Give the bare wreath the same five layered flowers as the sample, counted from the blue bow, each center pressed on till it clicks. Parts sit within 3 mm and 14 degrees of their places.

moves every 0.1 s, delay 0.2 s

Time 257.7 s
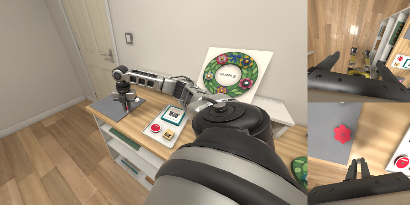C535 R463596367500600500600500493013e532553349 L412516256500600500556500583110e422474186 E444535

B435500500
B432500500
B430500500
B428500501
B428500501
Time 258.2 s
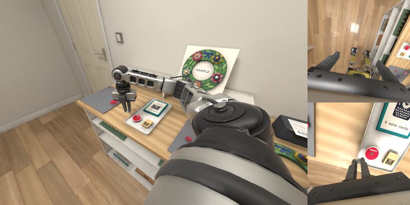C535 R463596367500600500600500493013e531553349 L412515256500600500556500583110e422474186 E444535

B429500501
B430500500
R500500500 B432500500
B435500500
B439500500
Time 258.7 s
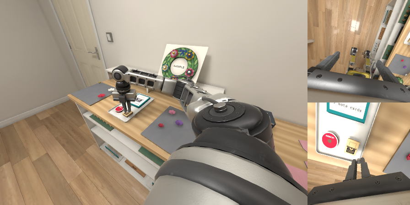C535 R462596367500600500600500493013e534553347 L412515256500600500556500583110e425474184 E444535

B444500500
B450500501
B455500501
B462500500
B469500500
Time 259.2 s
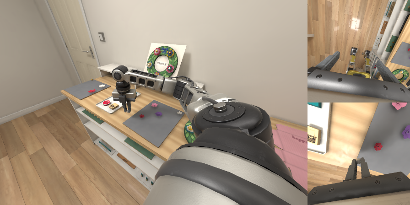C535 R462596367500600500600500493013e533553348 L412515256500600500556500583110e424474185 E444535

B476500500
B483500500
B491500500
hold
hold
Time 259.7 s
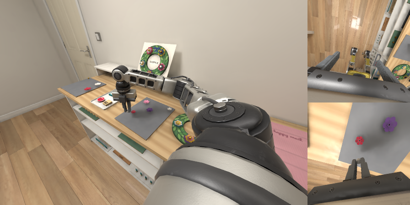C535 R462596367500600500600500493013e531553349 L412515256500600500556500583110e422474186 E444535

hold
hold
hold
hold
R510499498500501500500
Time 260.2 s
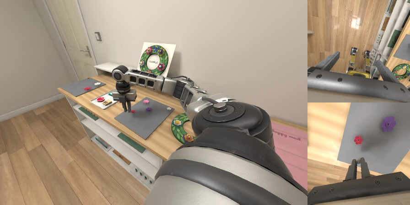C535 R463596367500600500600500493013e531553349 L412515256500600500556500583110e422474186 E444535

R522499496500503500500
R534498494500505500500
R542498492500505500500
R547497491499505500500
R548497490499506500500
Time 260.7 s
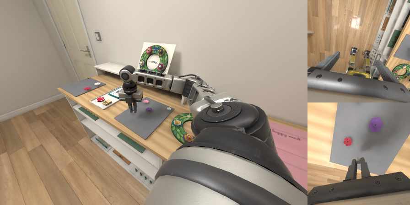C535 R476595364500600501599500487013e546549348 L412515256500600500556500583110e422474186 E444535

R549497490499507500500
R549497490500506500500
R549497491500506500500
R549497490499506500500
R549498490499506500500e530461468
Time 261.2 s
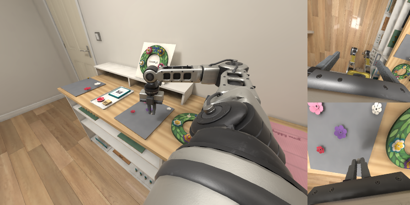C535 R502594359500600501597500476013e571529338 L412515256500600500556500583110e422474186 E444535

R548499491500505500500e526466466
R546503492500504500500
R543507492500503499500
R530511494500502499500
R517513497
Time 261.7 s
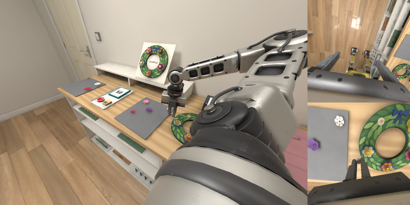C535 R527595354500600500595500468013e584510320 L412515256500600500556500583110e422474186 E444535

R507509499
hold
hold
R500500500
hold
hold
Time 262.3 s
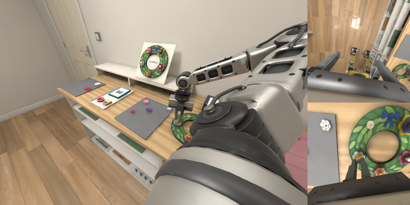C535 R532598353500600500594500467013e585509319 L412515256500600500556500583110e422474186 E444535

hold
hold
hold
hold
hold
R499500501
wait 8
R501505499
R501510499
R500511499
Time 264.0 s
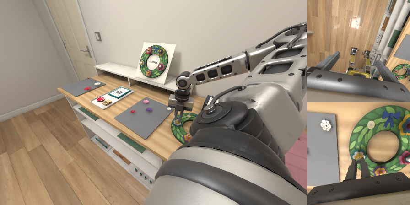C535 R532599354500600500594500467013e584509319 L412515256500600500556500583110e422474186 E444535

R500510500
hold
R500502500
hold
hold
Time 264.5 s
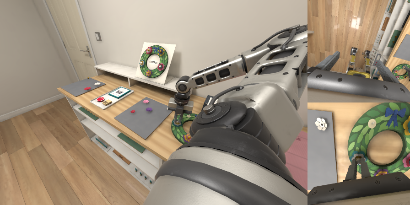C535 R532603353500600500594500467013e584510321 L412515256500600500556500583110e422474186 E444535

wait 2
R500503500
R500506500
R500507500
R500509500
R500510500
R500509499
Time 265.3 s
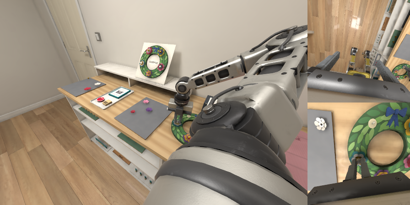C535 R532604354500600501594500467013e583510322 L412516256500600500556500583110e422474187 E444535

R500506499
R500502499
R500498499
R500495499
R500495500
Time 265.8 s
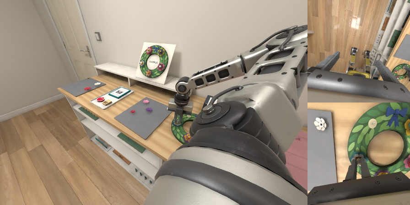C535 R532604353500600500594500467013e583510321 L412515256500600500556500583110e422474186 E444535

hold
hold
hold
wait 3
R500501500
R500502500
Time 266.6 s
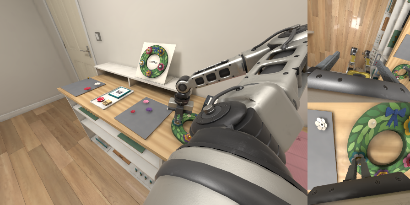C535 R532603353500600500594500467013e583510321 L412515256500600500556500583110e422474186 E444535

R500502500
R500501500500500500510
R500500500500500500509
hold
hold
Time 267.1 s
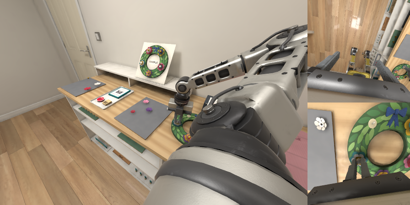C535 R532604353500600500594500467022e583510321 L412515256500600500556500583110e422474186 E444535

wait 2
R499488500
R494478502500500500540
R478479509500497500540
R461487516499493500530
R451495520499491500500
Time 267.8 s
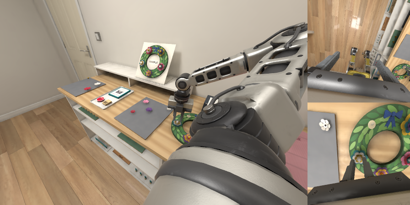C535 R531599354500600500594500467036e584509320 L412515256500600500556500583110e422474186 E444535

R449499521500490500500
R449501521500488500500
R449501521500487500500
R448501521501487501500
R448501520501487501500e453542521
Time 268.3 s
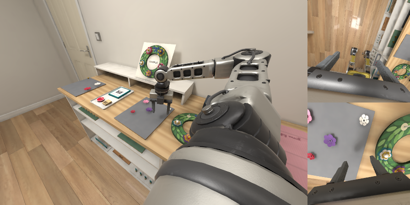C535 R503595365500600499599499486066e567533340 L412515256500600500556500583110e422474186 E444535

R450501520501487500500
R453500519501487500500
R462501515500490500500
R474501511501493500500
R487500506
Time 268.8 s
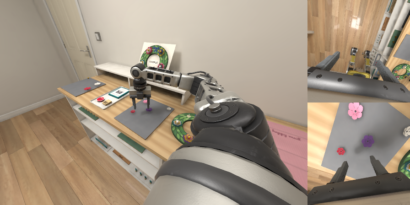C535 R479596375500600499600500508066e546548348 L412515256500600500556500583110e422474186 E444535

hold
hold
R500501500
hold
hold
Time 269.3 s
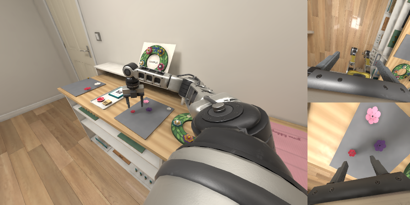C535 R472596378500600500599500514066e538551349 L412515256500600500556500583110e422474186 E444535

B502500500
B507500500
B515500500
B523500500
B530500500
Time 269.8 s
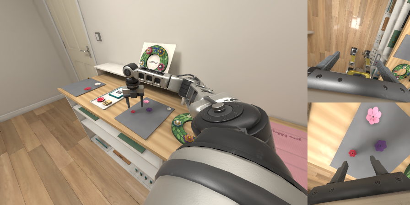C535 R472596378500600500599500514066e537551349 L412515256500600500556500583110e422474186 E444535

B537500500
B544500499
B550500499
B555500500
B560500500
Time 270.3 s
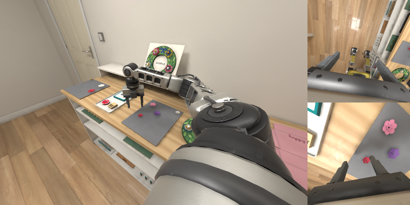C535 R472596378500600500599500514066e535551351 L412515256500600500556500583110e420474188 E444535

B564500499
B567500499
B569500500
B571500500
B572500499
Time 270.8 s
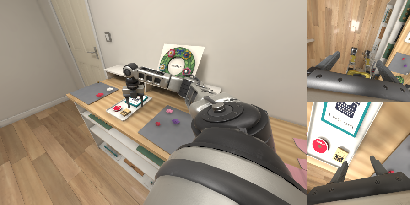C535 R472596378500600500599500514066e534551351 L412515256500600500556500583110e419474188 E444535

B572500499
B571500500
B569500500
B566500499
B563500499
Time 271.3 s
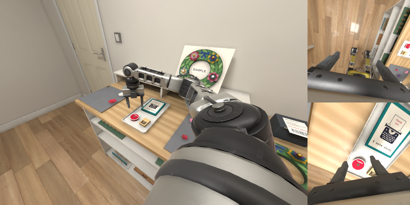C535 R472596377500600500599500514066e535551351 L412515256500600500556500583110e419474188 E444535

B559500500
B554500500
B548500500
B542500500
B536500500
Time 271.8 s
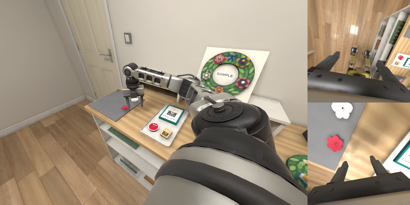C535 R472596377500600500599500514066e536551350 L412516256500600500556500583110e420474187 E444535

B529500499
B521500499
B513500500
B506500500
hold
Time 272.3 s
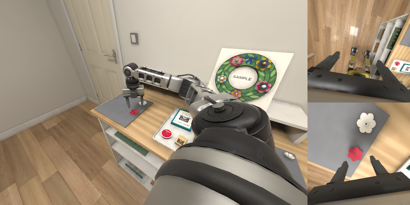C535 R472596377500600500599500514066e537551349 L412516256500600500556500583110e422474186 E444535

hold
hold
hold
R498510500500499500500
R497519500
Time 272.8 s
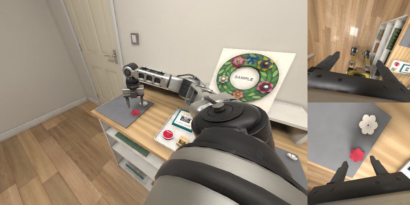C535 R472596378500600500599500514066e538551349 L412515256500600500556500583110e422474186 E444535

R497521500500499500500
R498518500
R499517499
R500515499
R500509500
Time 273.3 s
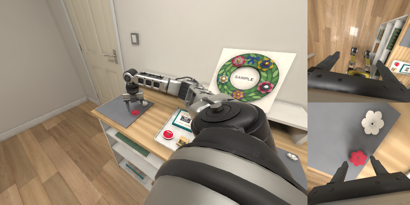C535 R471604378500600500599500515066e537554348 L412515256500600500556500583110e422474186 E444535

hold
hold
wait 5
R501500500500500500497
hold
R500500500500500500497
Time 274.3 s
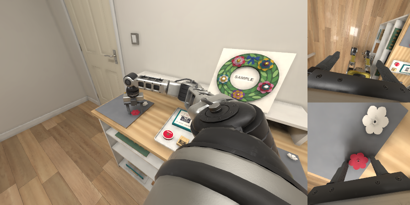C535 R471608377500600500599500515065e537555348 L412515256500600500556500583110e422474186 E444535

hold
R500500500500500500497
hold
R500500500500500500497
hold
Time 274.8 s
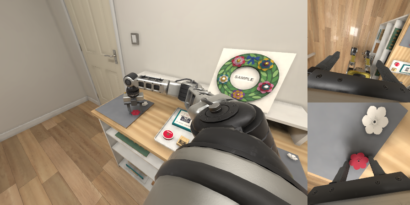C535 R471608377500600500599500515057e537555348 L412515256500600500556500583110e422474186 E444535

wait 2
R500493500
R500485500
R500479500
R500477499
R500480500
R500485500
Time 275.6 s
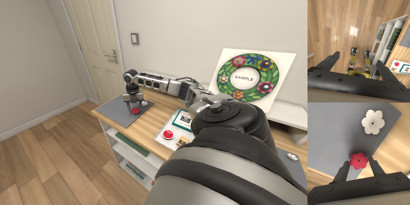C535 R471602377500600500599500515057e537553348 L412515256500600500556500583110e422474186 E444535

R500492500
hold
hold
hold
hold
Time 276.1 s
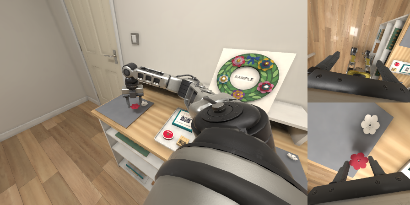C535 R471596377500600500599500515057e537551349 L412515256500600500556500583110e422474186 E444535

hold
R500501500
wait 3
B498500500
B492500500
B485500500
B476500500
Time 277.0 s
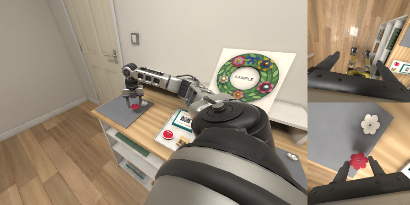C535 R471596377500600500599500515057e537552349 L412516256500600500556500583110e422474186 E444535

B468500500
B461500500
B455500500
B449500500
B444500500
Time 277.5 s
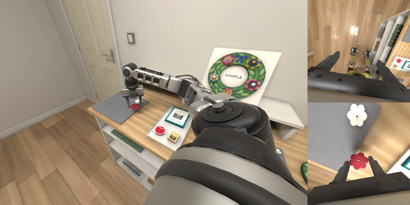C535 R471596377500600500599500515057e539552347 L412516256500600500556500583110e424474185 E444535

B439500500
B435500500
B432500500
B430500500
B429500500
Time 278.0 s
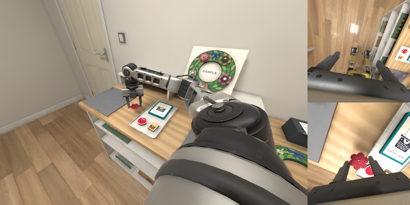C535 R471596377500600500599500515057e540552347 L412516256500600500556500583110e425474184 E444535

B428500500
B429500500
B431500500
B434500500
B437500500
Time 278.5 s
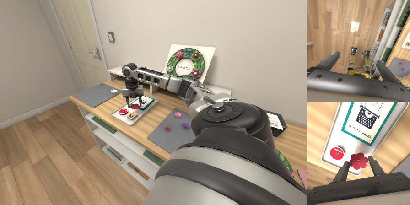C535 R471596377500600500599500515057e540552347 L412515256500600500556500583110e425474184 E444535

B442500500
B447500500
B453500500
B459500500
B466500500
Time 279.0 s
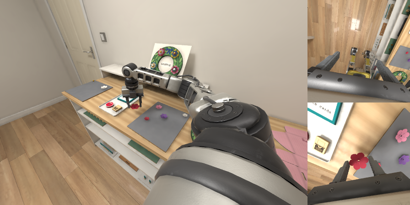C535 R471596377500600500599500515057e536552349 L412515256500600500556500583110e422474186 E444535

B473500500
B481500500
B489500500
hold
hold
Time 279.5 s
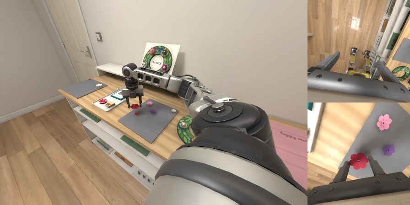C535 R471596377500600500599500515057e537552349 L412515256500600500556500583110e422474186 E444535

hold
hold
hold
R512499499500503500500
R525499498500507500500
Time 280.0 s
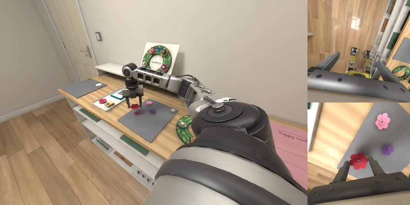C535 R471596377500600500599500515057e537552349 L412515256500600500556500583110e422474186 E444535

R539498497500510500500
R548497496500512500500
R553497495500514500500
R554497495499514500500
R554497495499514500500
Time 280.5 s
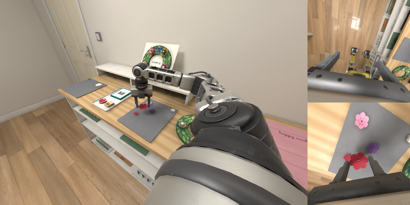C535 R486595376500600501600500501057e552546346 L412515256500600500556500583110e422474186 E444535

R554496496499514500500
R554496495500514500500
R555497495500514500500e527461470
R555497496500514500500
R554497496499514500500
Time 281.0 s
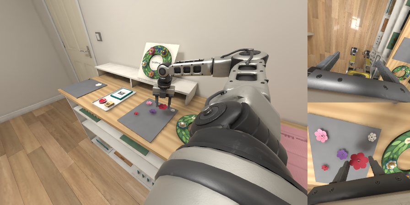C535 R519593373500600501596500473057e577518331 L412515256500600500556500583110e422474186 E444535

R554497495499513500500
R554498496500511500500
R553502496500510499500
R548506496500509499500
R535511497500506500500
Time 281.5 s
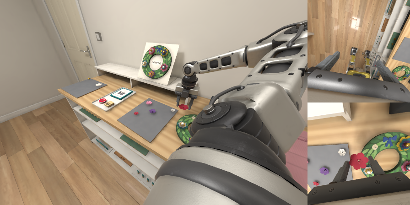C535 R548592371499600500587501451057e586506316 L412515256500600500556500583110e422474186 E444535

R521514498
R509510499
hold
R500500500500500499500
hold
